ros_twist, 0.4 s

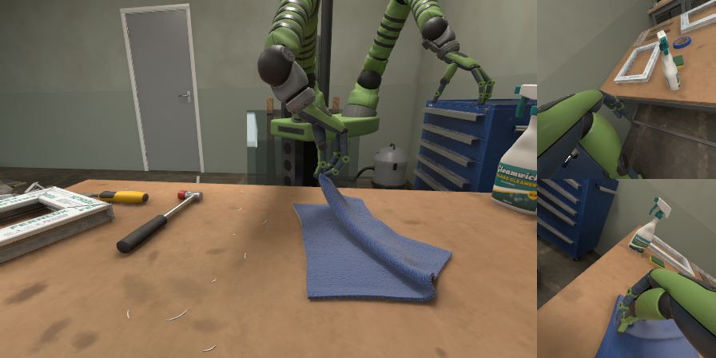R 573 -629 88, -2 -1 -100, 67 74 -2, 1, tips 14 30 146, 24 44 144, 6 46 144. L 596 -44 229, 0 0 -100, -100 0 0, 118, tips 15 27 141, 23 -110 144, 6 -110 144. Camera 1003 -1088 261, -78 55 -29, 58 81 -2

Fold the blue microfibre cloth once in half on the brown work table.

right_twist: {linear: {x: -0.051, y: -0.064, z: -0.095}, angular: {x: 0.03, y: -0.02, z: 0.00}}
right_gripper: {position: 0.000}
right_thumb: {thumb_x: 0.000, thumb_y: 0.000, thumb_z: 0.000}
right_index: {index_x: 0.000, index_y: 0.000, index_z: 0.000}
right_middle: {middle_x: 0.000, middle_y: 0.000, middle_z: 0.000}
left_twist: {linear: {x: 0.000, y: 0.000, z: 0.000}, angular: {x: 0.00, y: 0.00, z: 0.00}}
left_gripper: {position: 0.118}
left_thumb: {thumb_x: 0.000, thumb_y: 0.000, thumb_z: 0.000}
left_index: {index_x: 0.000, index_y: 0.000, index_z: 0.000}
left_middle: {middle_x: 0.000, middle_y: 0.000, middle_z: 0.000}
